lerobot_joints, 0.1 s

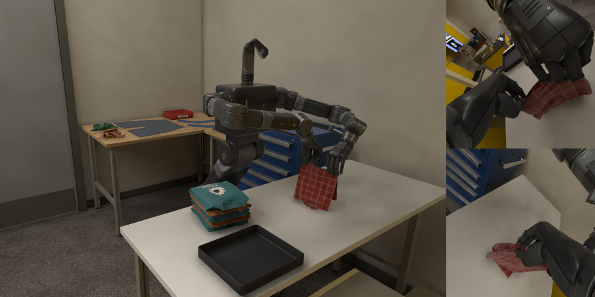R joints 93 24 -99 99 105 -52 -27, 393 36 986, 0 -8 -100, -11 99 -8, 0, tips 16 43 122, 21 57 125, 4 57 124, -12 53 122, -28 55 109. L joints 77 32 -78 79 106 -61 -46, 517 58 979, 1 -8 -100, -9 99 -8, 0, tips 17 -46 121, 21 -59 125, 4 -56 124, -13 -54 122, -28 -56 110. Torso joints 343. Base. Camera 1322 -1121 1482, -77 57 -29, 59 81 2
{"right_j1.pos": 92.7, "right_j2.pos": 23.7, "right_j3.pos": -98.8, "right_j4.pos": 99.2, "right_j5.pos": 104.9, "right_j6.pos": -51.8, "right_j7.pos": -26.5, "right_grip.pos": 0, "right_thumb_x.pos": 15.7, "right_thumb_y.pos": 43.2, "right_thumb_z.pos": 121.6, "right_index_x.pos": 20.9, "right_index_y.pos": 57.0, "right_index_z.pos": 124.9, "right_middle_x.pos": 4.2, "right_middle_y.pos": 56.6, "right_middle_z.pos": 123.9, "right_ring_x.pos": -12.5, "right_ring_y.pos": 53.4, "right_ring_z.pos": 121.9, "right_little_x.pos": -27.9, "right_little_y.pos": 55.2, "right_little_z.pos": 109.5, "left_j1.pos": 76.8, "left_j2.pos": 32.3, "left_j3.pos": -78.0, "left_j4.pos": 79.3, "left_j5.pos": 106.5, "left_j6.pos": -60.7, "left_j7.pos": -46.4, "left_grip.pos": 0, "left_thumb_x.pos": 16.8, "left_thumb_y.pos": -45.7, "left_thumb_z.pos": 120.5, "left_index_x.pos": 21.1, "left_index_y.pos": -59.1, "left_index_z.pos": 124.8, "left_middle_x.pos": 3.7, "left_middle_y.pos": -56.3, "left_middle_z.pos": 124.0, "left_ring_x.pos": -12.7, "left_ring_y.pos": -54.1, "left_ring_z.pos": 121.7, "left_little_x.pos": -27.6, "left_little_y.pos": -56.3, "left_little_z.pos": 109.6, "t1.pos": 342.8, "forward.pos": 0.0, "left.pos": 0.0, "turn_left.pos": 0.0}

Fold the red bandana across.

{"right_j1.pos": 92.5, "right_j2.pos": 18.9, "right_j3.pos": -100.6, "right_j4.pos": 97.0, "right_j5.pos": 101.1, "right_j6.pos": -49.8, "right_j7.pos": -20.8, "right_grip.pos": 1, "right_thumb_x.pos": 17.8, "right_thumb_y.pos": 56.7, "right_thumb_z.pos": 115.8, "right_index_x.pos": 20.2, "right_index_y.pos": 45.9, "right_index_z.pos": 120.8, "right_middle_x.pos": 4.4, "right_middle_y.pos": 53.0, "right_middle_z.pos": 122.3, "right_ring_x.pos": -12.3, "right_ring_y.pos": 53.3, "right_ring_z.pos": 121.5, "right_little_x.pos": -27.8, "right_little_y.pos": 56.0, "right_little_z.pos": 109.5, "left_j1.pos": 74.0, "left_j2.pos": 34.1, "left_j3.pos": -76.4, "left_j4.pos": 77.5, "left_j5.pos": 108.8, "left_j6.pos": -62.0, "left_j7.pos": -53.2, "left_grip.pos": 0, "left_thumb_x.pos": 17.7, "left_thumb_y.pos": -55.7, "left_thumb_z.pos": 116.3, "left_index_x.pos": 20.2, "left_index_y.pos": -48.6, "left_index_z.pos": 121.0, "left_middle_x.pos": 3.9, "left_middle_y.pos": -53.4, "left_middle_z.pos": 122.8, "left_ring_x.pos": -12.8, "left_ring_y.pos": -54.1, "left_ring_z.pos": 121.7, "left_little_x.pos": -27.4, "left_little_y.pos": -57.1, "left_little_z.pos": 109.6, "t1.pos": 343.2, "forward.pos": 0.0, "left.pos": 0.0, "turn_left.pos": 0.0}
